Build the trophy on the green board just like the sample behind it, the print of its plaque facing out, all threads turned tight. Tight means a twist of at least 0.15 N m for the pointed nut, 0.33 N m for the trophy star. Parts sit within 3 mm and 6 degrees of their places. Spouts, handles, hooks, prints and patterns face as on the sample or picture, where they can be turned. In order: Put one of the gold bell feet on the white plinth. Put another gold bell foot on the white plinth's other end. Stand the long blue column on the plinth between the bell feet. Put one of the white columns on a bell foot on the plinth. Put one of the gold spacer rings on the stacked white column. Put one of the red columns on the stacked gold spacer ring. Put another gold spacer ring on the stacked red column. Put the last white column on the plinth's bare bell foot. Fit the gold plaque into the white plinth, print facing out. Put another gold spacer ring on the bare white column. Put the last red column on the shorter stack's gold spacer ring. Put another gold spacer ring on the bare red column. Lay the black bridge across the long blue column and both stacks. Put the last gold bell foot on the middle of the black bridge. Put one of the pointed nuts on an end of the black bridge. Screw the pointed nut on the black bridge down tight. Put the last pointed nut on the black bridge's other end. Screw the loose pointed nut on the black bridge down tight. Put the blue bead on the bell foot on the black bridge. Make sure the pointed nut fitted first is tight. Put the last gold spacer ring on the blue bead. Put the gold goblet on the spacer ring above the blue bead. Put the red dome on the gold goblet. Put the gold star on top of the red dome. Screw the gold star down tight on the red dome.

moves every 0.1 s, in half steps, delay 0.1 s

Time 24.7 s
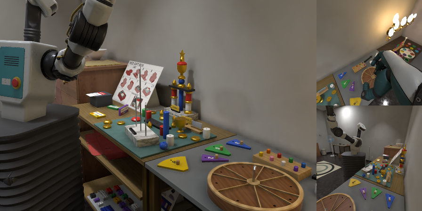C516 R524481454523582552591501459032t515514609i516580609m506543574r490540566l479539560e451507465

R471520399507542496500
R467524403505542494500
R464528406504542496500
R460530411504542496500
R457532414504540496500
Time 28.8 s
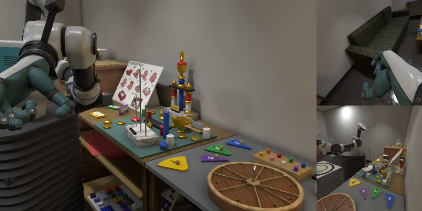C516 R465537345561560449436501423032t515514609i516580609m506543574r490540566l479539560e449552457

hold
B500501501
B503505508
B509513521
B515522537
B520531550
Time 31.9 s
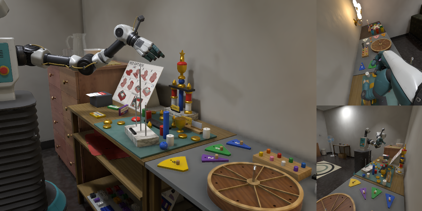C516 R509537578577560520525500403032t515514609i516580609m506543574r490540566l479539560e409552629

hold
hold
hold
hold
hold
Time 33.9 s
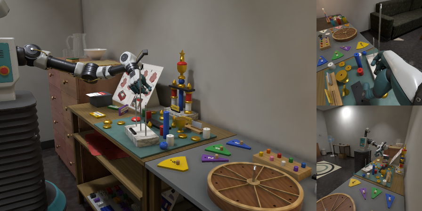C516 R491585580559579484473501404032t515514609i516580609m506543574r490540566l479539560e405569654

R459606508506534517500
R461608507506532517500
R463606504508532515500
R467594500508528512500
R474574498506522508500
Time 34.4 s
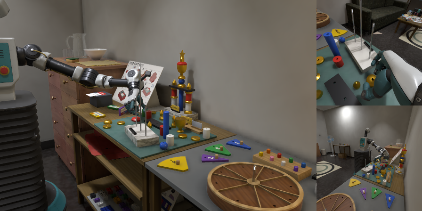C516 R482612581542587474448500415032t515514609i516580609m506543574r490540566l479539560e403576649

R483542498503514506500
R492514500
R496498502
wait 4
R496494502
hold
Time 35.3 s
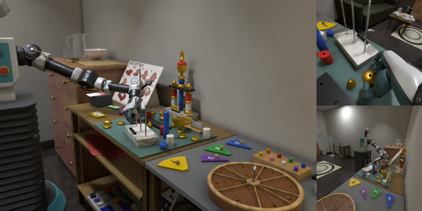C516 R480618580539588473442500418032t515514609i516580609m506543574r490540566l479539560e403577646

hold
hold
R496510502
R496524502
R496528502
R496520502
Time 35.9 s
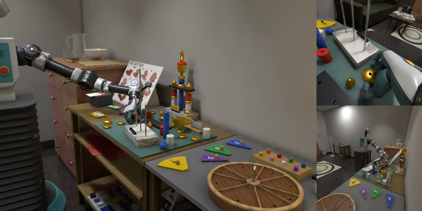C516 R480622580538588473442500418032t515514609i516580609m506543574r490540566l479539560e402578645

hold
R494502500
hold
hold
Rm500501500
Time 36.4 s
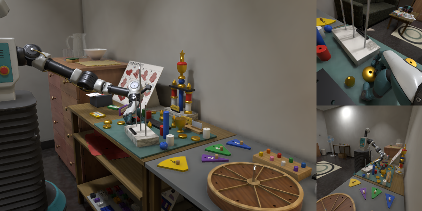C516 R480624580539588473442500418032t515514609i516580609m506543574r490540566l479539560e402578645

hold
hold
hold
R497496500t501505498i501495498
R497498500
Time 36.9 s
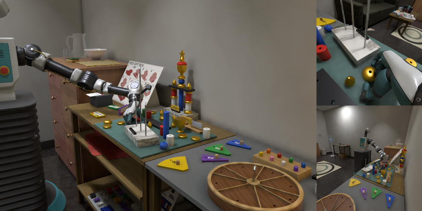C516 R480624580539588473442500418031t516515608i516579609m506544574r490540566l479539560e402578645

R497500500
Rt500502499i500495500
Rt501504499i500499500
hold
Rt500500499i501498499
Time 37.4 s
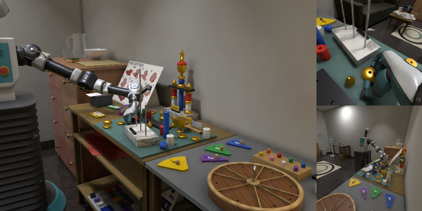C516 R480624580539588473442500418024t517520607i516575608m506544574r490540566l479539560e402578644

Rt499502499i501495498m500500499r500500498l500500498
Rt499504499i501492498m500500497r500500497l501500497
R496484502500498500500t500506499r500500497
R494456503m500500497r500500497l501501497
R493424507500494500500t500505499i501495499m500500497r500500497
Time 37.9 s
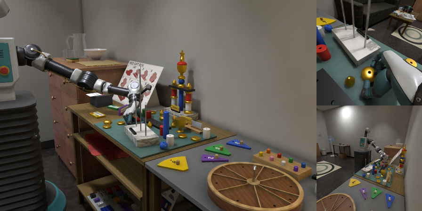C516 R480622580539588473443500418024t517519607i517573608m506544571r490540563l479539557e402578646

R489398509500490500500t499503499i500497499m500500497r500500497l500500498
R483386503500484500500t499502499m500500497r500500497l500500498
R480384492500480500500m500500497r500501498
R481384477500476500500l500501499
R485386464500474500500r499502500
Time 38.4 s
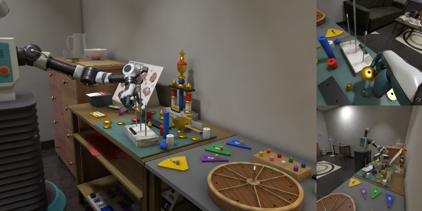C516 R477597580542588479455500411024t516520607i516573607m506544566r490541559l479540554e404572656

R491392454499468499500
R497402451497464500500
R502420448497462500500
R511444444500460500500
R512474446500464500500
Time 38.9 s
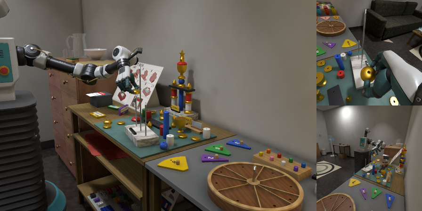C516 R478576568546588492483500401024t516520607i516573607m506544566r490542559l478541554e406569644

R510498454499468499500m500500501
R506510470499476499500t500503499r500500499
Rm501500500l500500499
R499500499t501504499i501495499m500500499
hold
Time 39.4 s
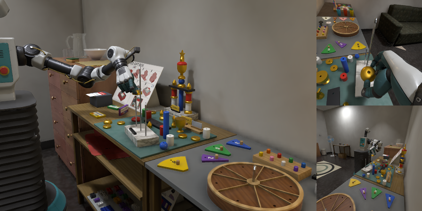C516 R480577561547588500500499400023t516520606i516573608m506544566r490542559l478541553e405570636

hold
hold
hold
R497498500
hold
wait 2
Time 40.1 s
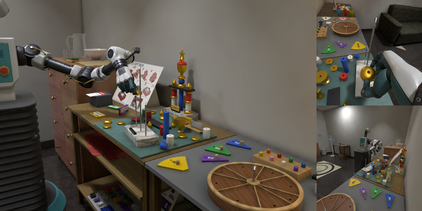C516 R480577561547588499500499400023t517520607i517573608m506544566r490542559l478541553e405570636

R490502499504500501500
R484508496506500503500
R486518495506500503500
R493532499
R499556501
R497578503
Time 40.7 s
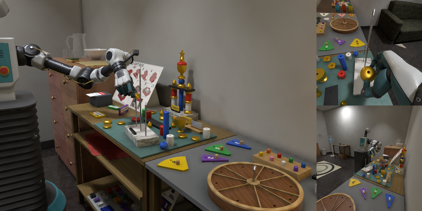C516 R478582561546589502500503400023t517520607i517573608m506544566r490542559l478541553e404573636

R497594503
R497596500
R497596500
R497590500
R496572502
